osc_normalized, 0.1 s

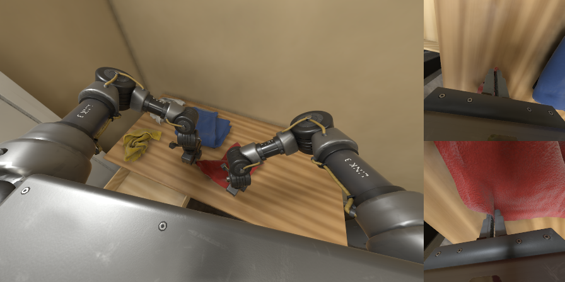R 347 -59 814, 13 -6 -99, 90 -42 14, 5. L 415 173 871, 0 0 -100, 99 -17 0, 4. Base. Head 12 56. Camera 119 15 1535, 55 12 -83, 21 -98 0

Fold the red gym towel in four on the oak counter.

[0.003, -0.012, 0.037, 0.000, -0.001, 0.028, 1.00, 0.001, -0.006, 0.019, 0.000, 0.000, 0.000, 1.00, 0.000, 0.000, 0.000, 0.000, 0.000]
